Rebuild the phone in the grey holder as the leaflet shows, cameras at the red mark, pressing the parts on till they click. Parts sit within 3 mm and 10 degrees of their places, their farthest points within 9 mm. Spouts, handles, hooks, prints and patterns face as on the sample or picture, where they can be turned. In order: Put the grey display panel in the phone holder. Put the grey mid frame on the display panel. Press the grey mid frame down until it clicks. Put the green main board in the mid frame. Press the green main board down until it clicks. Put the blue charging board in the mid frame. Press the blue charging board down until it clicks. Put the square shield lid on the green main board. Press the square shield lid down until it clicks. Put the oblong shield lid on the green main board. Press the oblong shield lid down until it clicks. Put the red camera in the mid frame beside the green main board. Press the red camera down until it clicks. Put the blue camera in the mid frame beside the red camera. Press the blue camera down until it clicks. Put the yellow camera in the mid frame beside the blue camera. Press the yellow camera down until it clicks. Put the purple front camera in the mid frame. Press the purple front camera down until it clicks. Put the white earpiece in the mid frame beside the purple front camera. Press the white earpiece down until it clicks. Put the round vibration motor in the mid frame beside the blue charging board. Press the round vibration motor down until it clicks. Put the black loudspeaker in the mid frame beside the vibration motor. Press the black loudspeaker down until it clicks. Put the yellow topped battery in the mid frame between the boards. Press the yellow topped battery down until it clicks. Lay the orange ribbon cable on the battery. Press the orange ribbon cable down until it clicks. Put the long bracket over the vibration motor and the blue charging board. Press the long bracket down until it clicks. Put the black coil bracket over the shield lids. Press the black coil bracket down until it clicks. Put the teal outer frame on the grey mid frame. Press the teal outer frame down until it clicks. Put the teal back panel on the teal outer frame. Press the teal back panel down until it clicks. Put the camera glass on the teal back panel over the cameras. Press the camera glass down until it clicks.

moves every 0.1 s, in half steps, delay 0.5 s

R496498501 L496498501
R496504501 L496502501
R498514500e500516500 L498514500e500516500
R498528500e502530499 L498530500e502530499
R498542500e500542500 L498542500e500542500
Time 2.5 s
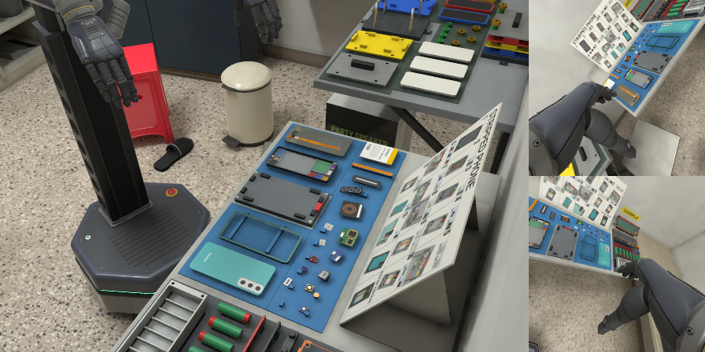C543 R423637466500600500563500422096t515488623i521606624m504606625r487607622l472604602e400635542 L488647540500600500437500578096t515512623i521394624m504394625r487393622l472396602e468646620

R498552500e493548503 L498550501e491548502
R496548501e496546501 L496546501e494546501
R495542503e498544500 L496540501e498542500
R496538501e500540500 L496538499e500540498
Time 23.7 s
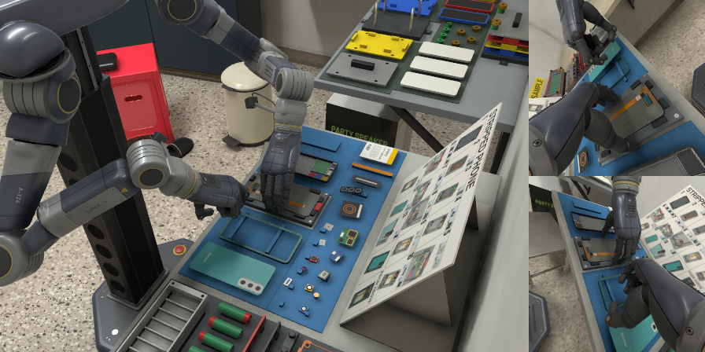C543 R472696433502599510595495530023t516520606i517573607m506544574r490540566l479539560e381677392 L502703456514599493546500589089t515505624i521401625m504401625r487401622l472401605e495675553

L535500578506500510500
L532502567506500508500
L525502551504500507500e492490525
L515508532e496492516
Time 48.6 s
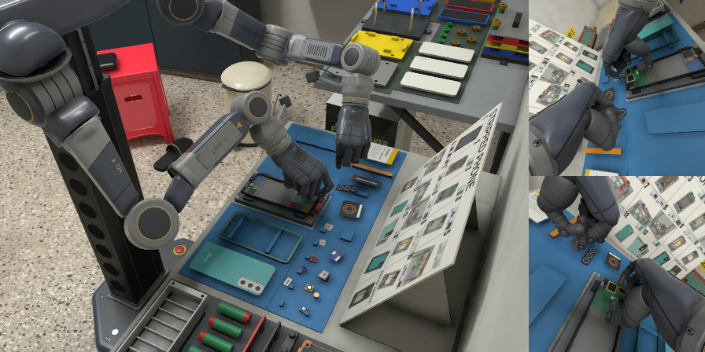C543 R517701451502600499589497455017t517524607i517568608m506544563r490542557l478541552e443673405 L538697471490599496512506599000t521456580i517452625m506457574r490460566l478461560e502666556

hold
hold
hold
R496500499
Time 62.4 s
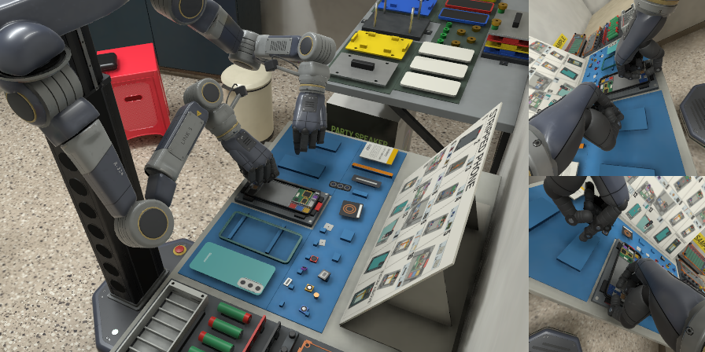C543 R490704467501600501586500450005t517533606i518562608m507544572r491541564l478540557e436682414 L514697484491599496512505599000t521456580i517452625m506457574r490460566l478461560e483676569

R499492444505438497500e423466418 L446502459
R501494445504438499500 L459502472
R500494447504438499500 L475502484
R500494447505438497500 L487500493
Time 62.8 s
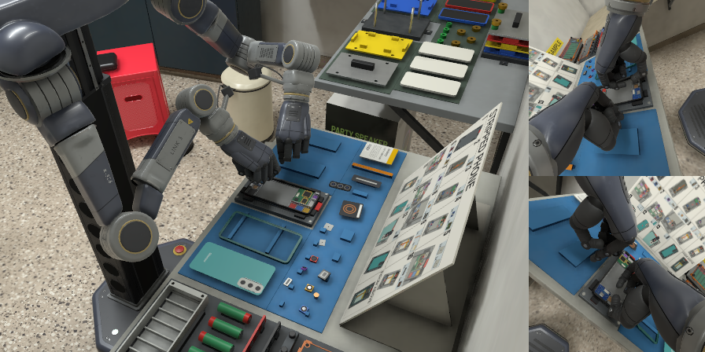C543 R490700461501600503597500476005t517533606i518562608m507544573r491540566l478540559e431680404 L503698476491599496512505599000t521456580i517452625m506457574r490460566l478461560e481679566

R502494449505442497500
R502492457504452499500
R499492467504460499500
R499496477502470499500
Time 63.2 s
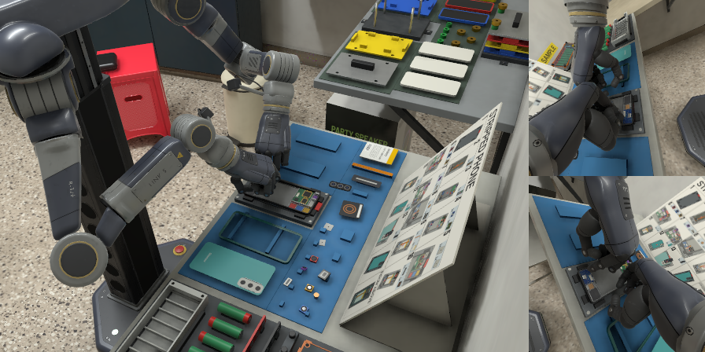C543 R490699449500600506597499522005t517533606i518562608m506543574r491540566l479539560e415673387 L493699468491600496512505599000t521456580i517452625m506457574r490460566l478461560e481682561

R499498485500480498500
hold
hold
hold
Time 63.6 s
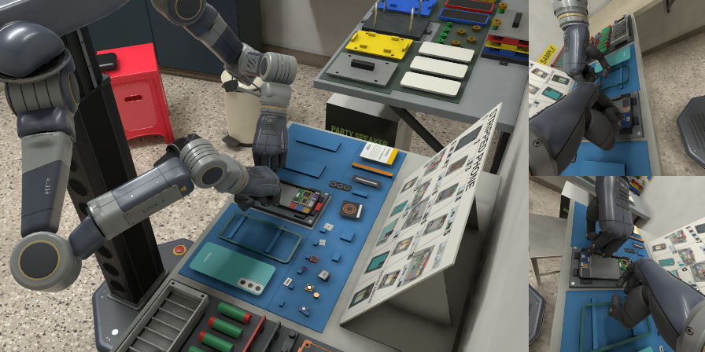C543 R490697439498600509581496558005t517533606i518562608m506543574r491540566l479539560e408662376 L492699467491599496512505599000t521456580i517452625m506457574r490460566l478461560e480683561

hold
hold
R497500503
hold
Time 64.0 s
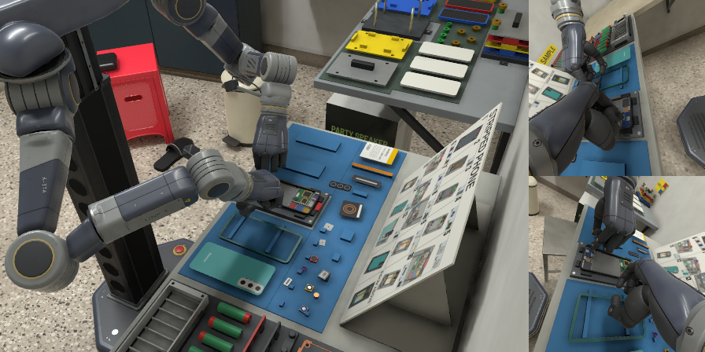C543 R490697436498600510574495568005t517533606i518562608m506543574r491540566l479539560e407660375 L492699467491599496512505599000t521456580i517452625m506457574r490460566l478461560e480683561

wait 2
L498506501
L497512503
L497516505
L497518505
L497520503
L499520506
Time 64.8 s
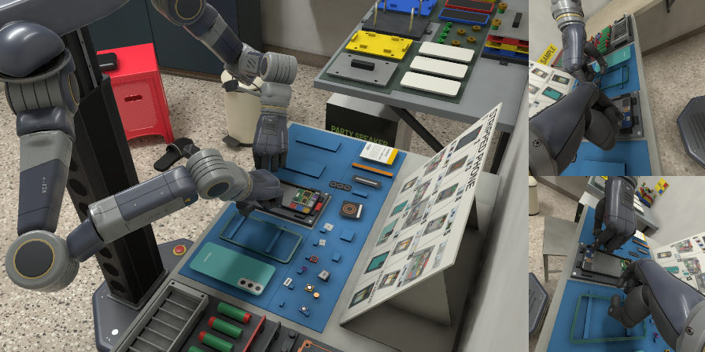C543 R490697437498600510574495568005t517533606i518562608m506543574r491540566l479539560e407660375 L492699467491599496512505599000t521456580i517452625m506457574r490460566l478461560e480683561

L498526508
L498530508
L500530508i499498501
Li499497501
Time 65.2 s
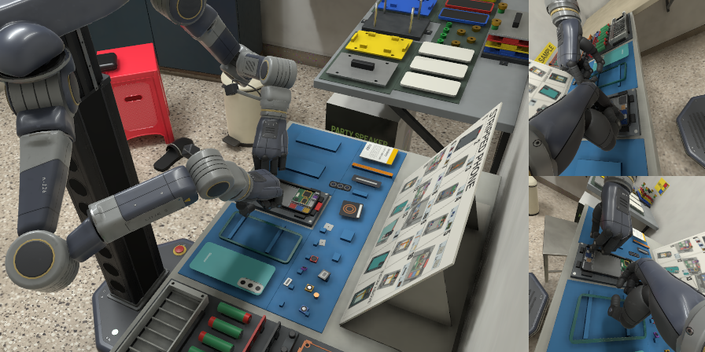C543 R490697437498600510574495568005t517533606i518562608m506543574r491540566l479539560e407660375 L492702468491599495512506599000t521456580i518452625m506457574r490460566l478461560e477684561

R501498502
L500530508
Li499496501
Li499495501
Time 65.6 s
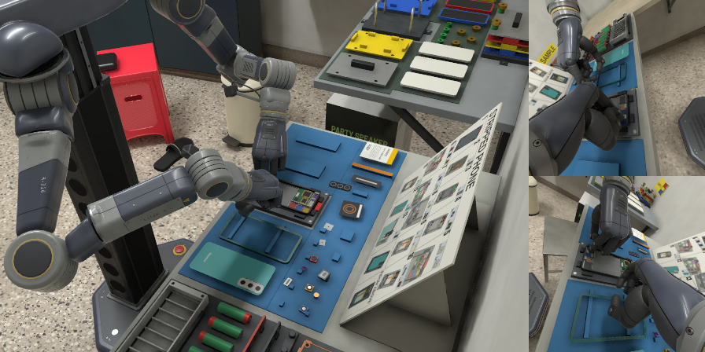C543 R490697437498600510574495567005t517533606i518562608m506543574r491540566l479539560e407660375 L491703467491599493511508599000t521456580i518454624m506457574r490460566l478461560e475684562

L500528508
L500518508
L501506506
L506488501504498499500i499495502
L514470491502496499500i499495502
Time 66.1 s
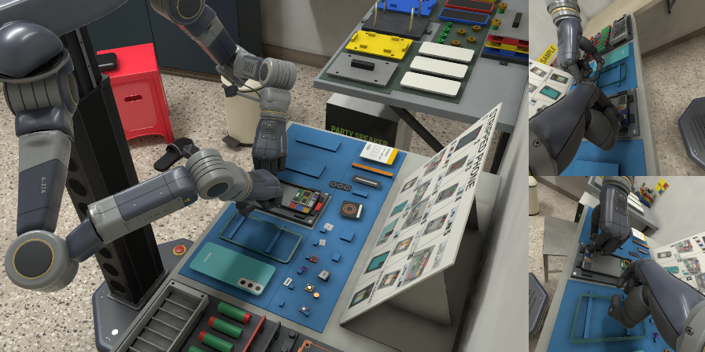C543 R490697437498600510574495568005t517533606i518562608m506543574r491540566l479539560e407660375 L491703467491599493511508599000t521456580i518454624m506457574r490460566l478461560e475685562

L536470467500488500500i499496501
L556486445500482500500i500501500e562474463
L567496433500478500500e563472457
L572498430500476500500e556474452
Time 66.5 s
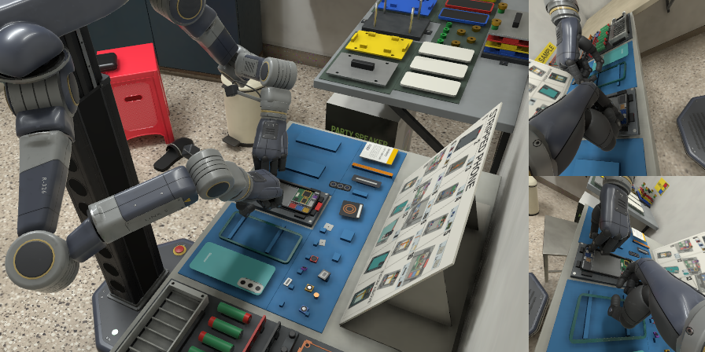C543 R490697437498600510574495568005t517533606i518562608m506543574r491540566l479539560e407661375 L492702468491599495511506599000t521456580i517453624m506457574r490460566l478461560e476684561

L572500430498476500500e551476448
L570500430499476498500i500501500
L567502433499476498500
L561506440499478498500
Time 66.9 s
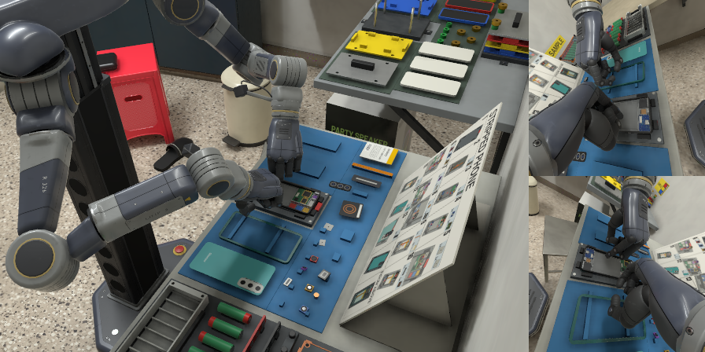C543 R490697437498600510574495568005t517533606i518562608m506543574r491540566l479539560e407660375 L501698459491599495502505600000t521456580i517450625m506457574r490460566l478461560e487681556

L541524458499480498500
L519538480499482498500
L503538495498488500500
L500524500498494500500
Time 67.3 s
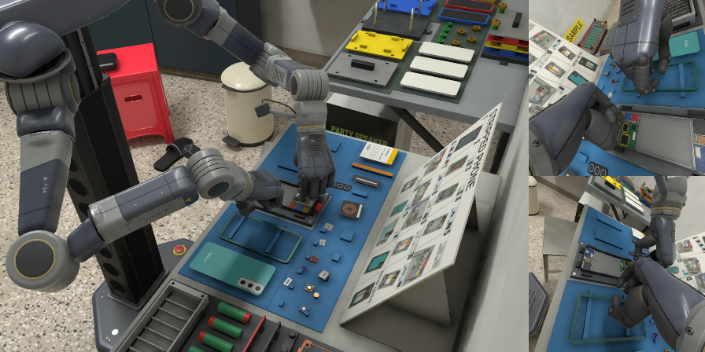C543 R490697437498600510574495568005t517533606i518562608m506543574r491540566l479539560e407660375 L517698444492599494484504599000t521456580i517451625m506457574r490460566l478461560e499675545

L502512499
L505504495
L508500492
L511500490
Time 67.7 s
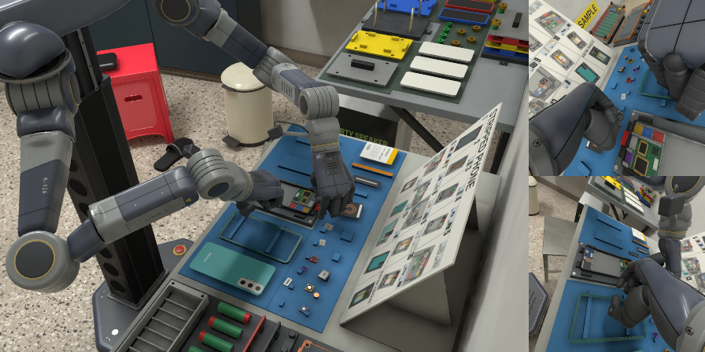C543 R490697437498600510574495568005t517533606i518562608m506543574r491540566l479539560e407660375 L525704436493600493470505595000t521456580i517453624m506457574r490460566l478461560e501674537

L512500491i499497501
L511500490e512486491
L510500492i499496501
L507498496
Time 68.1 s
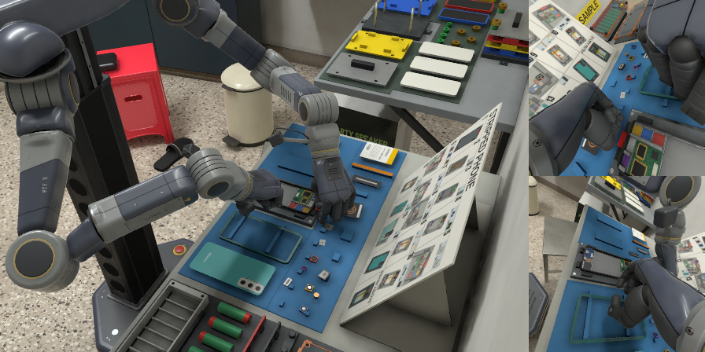C543 R490697437498600510574495568005t517533606i518562608m506543574r491540566l479539560e407660375 L525706435493599492469505595000t521456580i518454624m506457574r490460566l478461560e500675537

L502492500i499496501
L497482503i499497501
L495472513500504500500i500498501
L496466526500508500500
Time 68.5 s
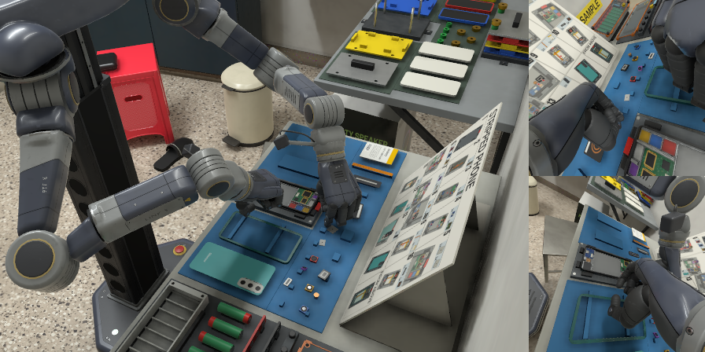C543 R490697437498600510574495568005t517533606i518562608m506543574r491540566l479539560e407660375 L528706433493599492469505595000t521456580i517454624m506457574r490460566l478461560e502673535

L504470544500518500500
L511478558500526500500i500501500
L513482557500526500500
L511486548500522500500
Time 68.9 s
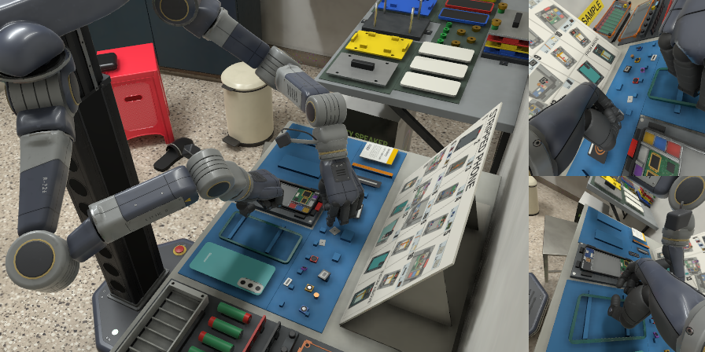C543 R490697437498600510574495568005t517533606i518562608m506543574r491540566l479539560e407660375 L529704433493599492469505595000t521456580i517452625m506457574r490460566l478461560e503672534

L508490535500516500500
L505494524500510500500
L501496513502506500500
hold
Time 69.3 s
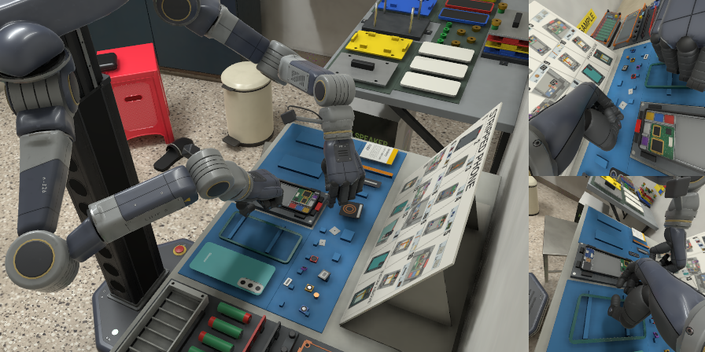C543 R490697437498600510574495568005t517533606i518562608m506543574r491540566l479539560e407660375 L530698443492599493483505598000t521456580i517452625m506457574r490460566l478461560e503670540

hold
hold
R506500499t500497500i499503500 L500500510500502500500
R519500498 L503500521500504500500
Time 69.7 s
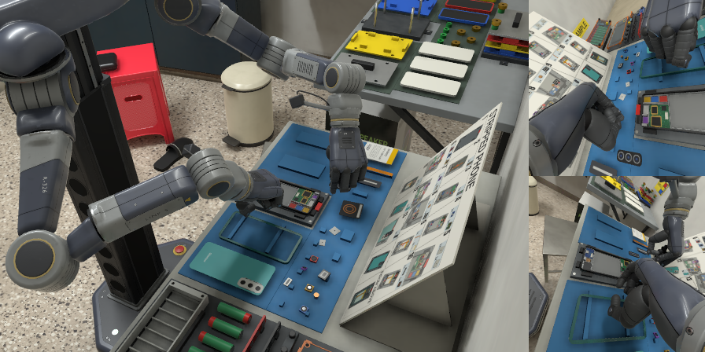C543 R490697437498600510574495568005t517533606i518562608m506543574r491540566l479539560e407660375 L532697449492599494494506600000t521456580i518453624m506457574r490460566l478461560e503670544

R534502494 L510500535500506500500e499496520
R549504493498502500500i500501500e543488500 L516500547500510500500e498494526
R564504490497502497500e555484503 L520502562500512500500e495496530
R577504487495502497500e564484509 L523502569500514500500
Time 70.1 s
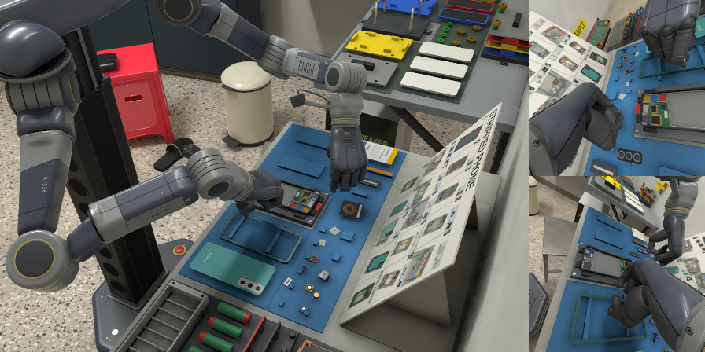C543 R491697437498600510574495568005t517533606i518562608m506543574r491540566l479539560e407660375 L532696450492600495495505600000t521456580i518453624m506457574r490460566l478461560e504669544

R586506485495504497500e570486516 L522500565500514500500
R590508484495504497500e571484521 L516500555500512500500
R588508484495504497500e570484525 L511500540500508500500
R581508486497504497500e563486527 L507498524500504500500
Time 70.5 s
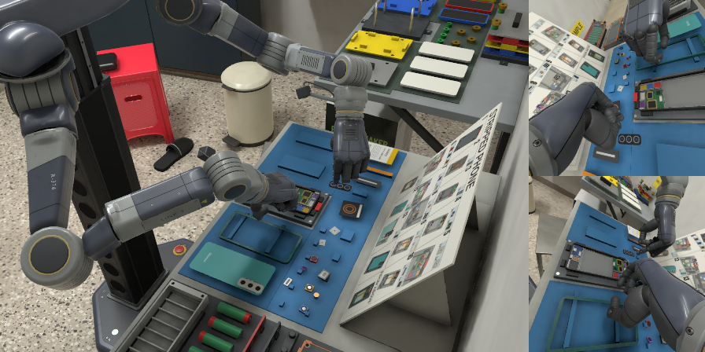C543 R500698435498600509574495567009t517530606i518565608m506543574r491540566l479539560e413659375 L535697458491600495501505600000t521456580i518453624m506457574r490460566l478461560e503669548

R560518489497504497500 L501498513500502500500
R537530492495502497500
R515530497497502497500
R502522499
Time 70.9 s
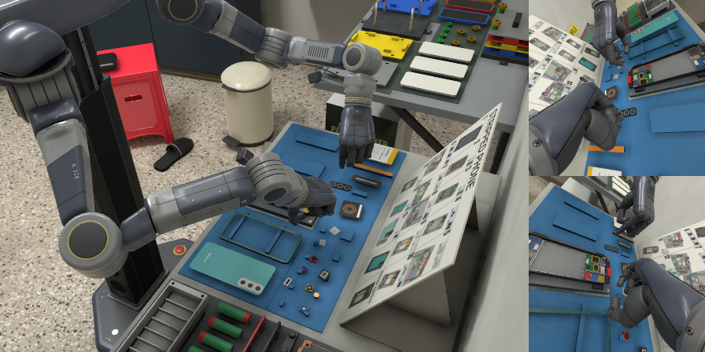C543 R519700431500600505575497566009t517530606i518565608m506543574r491540566l479539560e428655378 L539697471491599496510505599000t521456580i518453624m506457574r490460566l478461560e502668554

R498512500
hold
hold
hold
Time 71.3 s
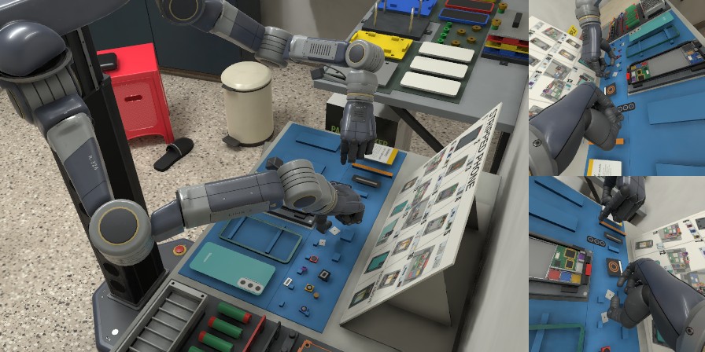C543 R531704429501600502577498564009t517530606i518565608m506543574r491540566l479539560e438654384 L540697473491599495512506599000t521456580i518453624m506457574r490460566l478461560e501668556

hold
hold
R496498499
hold
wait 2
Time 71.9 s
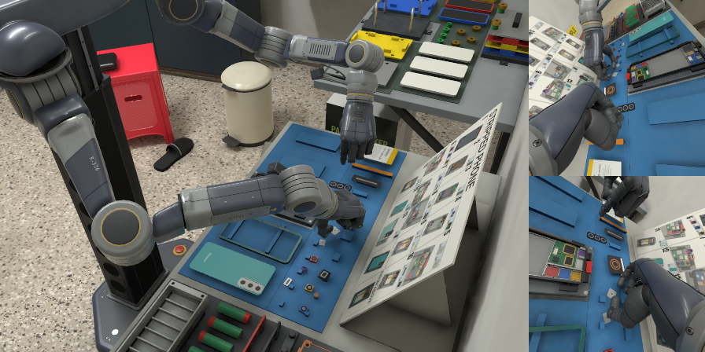C543 R531707429502600502577497564009t517530606i518565608m506543574r491540566l479539560e439655385 L540697473491599496512505599000t521456580i518453624m506457574r490460566l478461560e501668556

R498502501
R498506501
R498510501
R498514500
R498512500
R498508500
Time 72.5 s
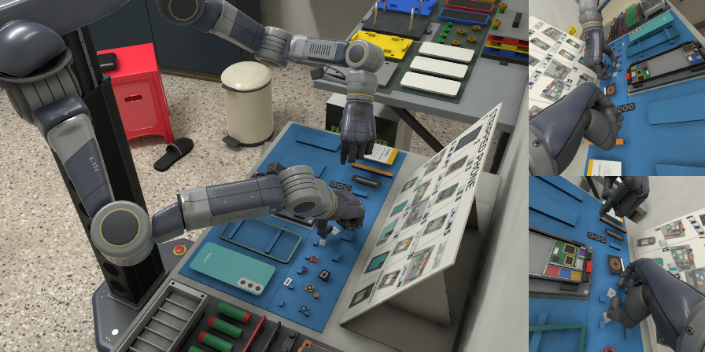C543 R531707429502600502577497564009t517530606i518565608m506543574r491540566l479539560e438655384 L540697473491599496512505599000t521456580i518453624m506457574r490460566l478461560e501668556

R498504501
hold
hold
Rt500504500i500496500
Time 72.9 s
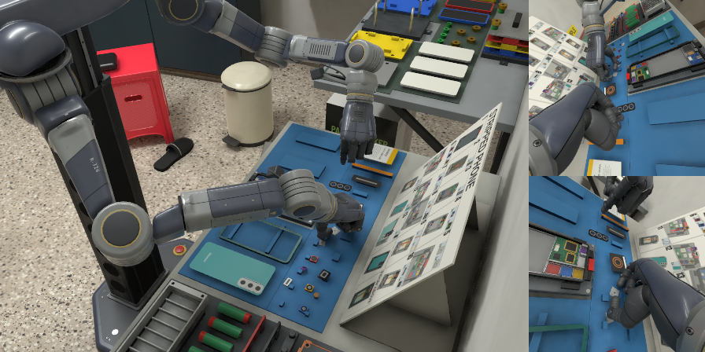C543 R531710429502600502577497564009t517530606i518565608m506543574r491540566l479539560e438657385 L540697473491599496512505599000t521456580i518453624m506457574r490460566l478461560e501668556

Ri500495500
Rt500504500
Ri500495500
Rt500499499i500498499l500500499
Rt501502498i501496497m500500498r499500498l500500498
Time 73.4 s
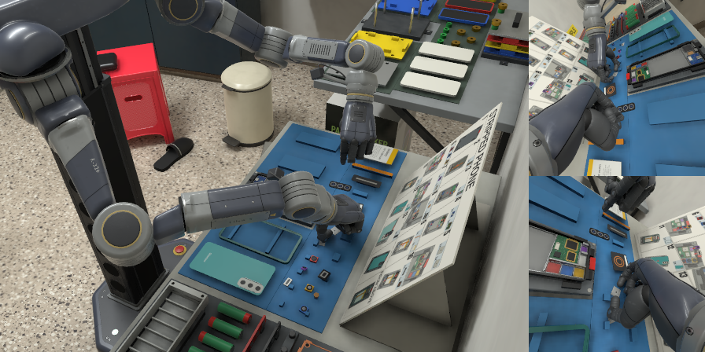C543 R531710429502600502577497564009t517530606i518565608m506543574r491540566l479539560e438657385 L540697473491599496512505599000t521456580i518453624m506457574r490460566l478461560e501668556

Rt501503498i501496497m501500497r500500497l501500497
Rt501505498i501495498m501500497
Rm500500497r500500497l501501497
Rm500500497r500500497
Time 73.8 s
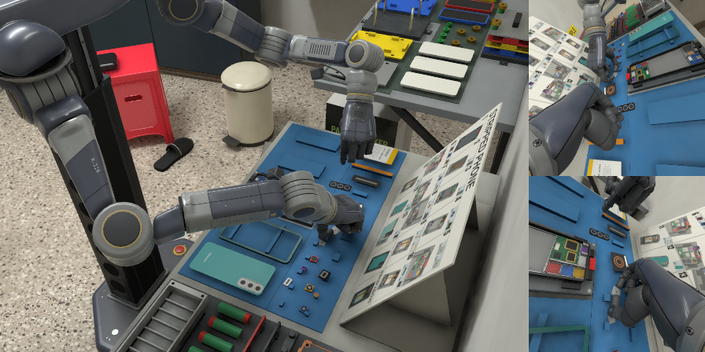C543 R531710429502600502577497564005t517533607i518562608m506543574r491540566l479539560e438657385 L540697473491599496512505599000t521456580i518453624m506457574r490460566l478461560e501668556

Rm500500497l500500498
R498496500m500500497r500500497l500500498
R498486500498504500500
R498472501500510498500t500504498m500500497r500501497l500501498
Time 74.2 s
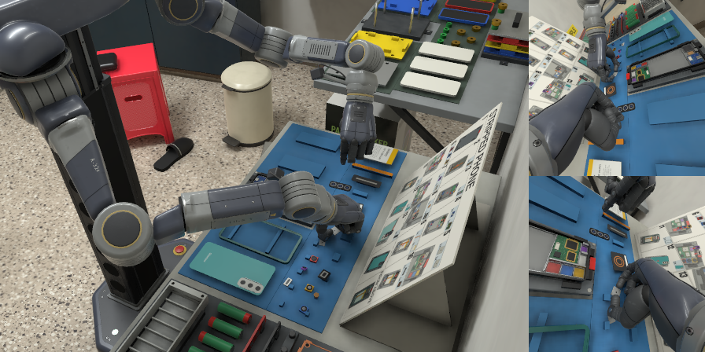C543 R531710429502600502577497564005t518532606i518561608m507543571r490540563l479539557e438657385 L540697473491599496512505599000t521456580i518453624m506457574r490460566l478461560e501668556

R495456505500518498500e498478483
R491446512500530500500e498474483
R478460532500544502500m500501498r499501498l500501499e494508501
R468482550500558502500e490550526
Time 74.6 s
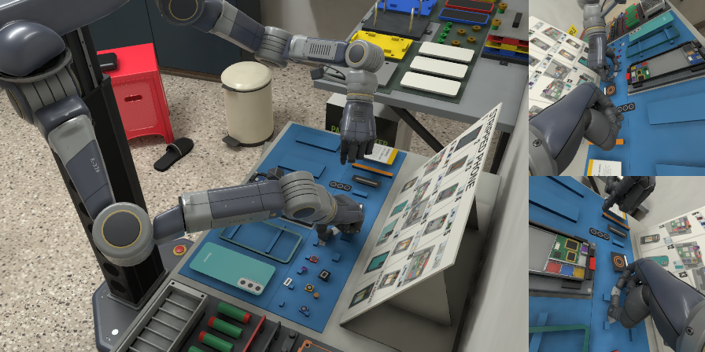C543 R531710429502600502577497564005t518532606i518561608m507543567r491540560l479539554e438657385 L540697473491599496512505599000t521456580i518453624m506457574r490460566l478461560e501668556

R465494562500566500500e501558541
R465496564500570500500
R463498563500570500500r500502499l500501499
R465500562500568498500
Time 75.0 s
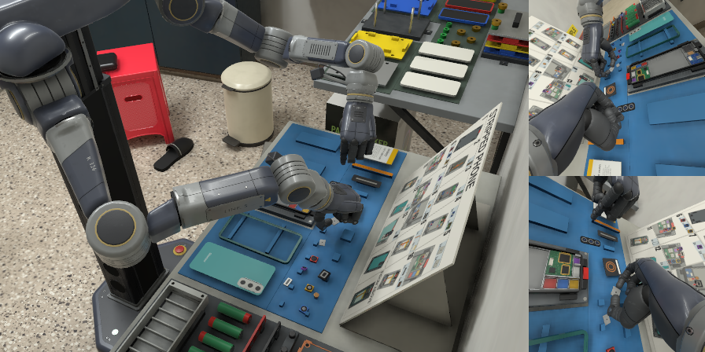C543 R531702430502600501585497552005t518532606i518561608m506543565r491541558l479540553e437653382 L540697473491599496512505599000t521456580i518453624m506457574r490460566l478461560e501668556

R472508551500560500500
R477518536500550502500e535512551
R485524519498536500500
R492526506498522500500
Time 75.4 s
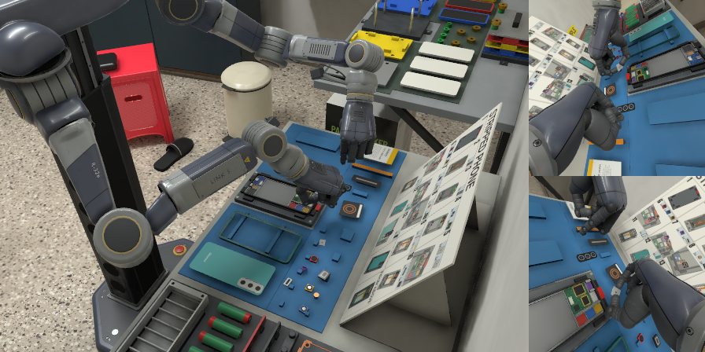C543 R523699442502600500600498508005t518532606i518561608m506544563r490542556l478541552e437663389 L540697473491599496512505599000t521456580i518453624m506457574r490460566l478461560e501668556

R496518499
R498506500500502500500
hold
hold
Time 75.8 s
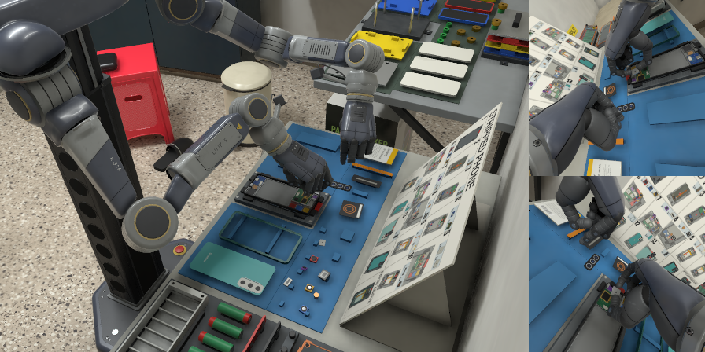C543 R518701453503600500593498464005t518532606i518561608m506544563r490543555l478542551e444668401 L540697473491599496512505599000t521456580i518453624m506457574r490460566l478461560e501668556

R498500500501502502500
R500502500503502505500
R500504500501502506500
R498506500501502504500
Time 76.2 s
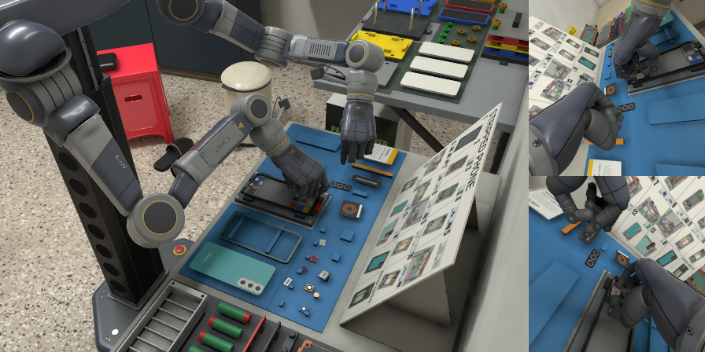C543 R517705454503600498589497455005t518532606i518561608m506544563r490543555l478542551e445670404 L540697473491599496512505599000t521456580i518453624m506457574r490460566l478461560e501668556

hold
L498498500
hold
hold
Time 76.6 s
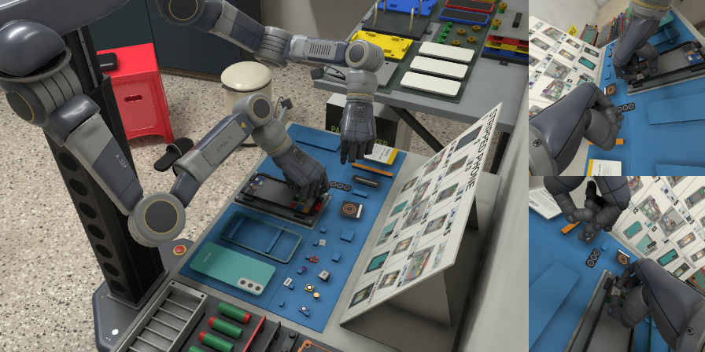C543 R517705454500600500589499454005t518532606i518561608m506544563r490543555l478542551e446670405 L540697473491599496512505599000t521456580i518453624m506457574r490460566l478461560e501668556

Rt500502499i500498499
Rt500501500i500499500
Rt500498500i500502500
Rt500497501i500503500
Rt500496500i500504500
Rt500498500
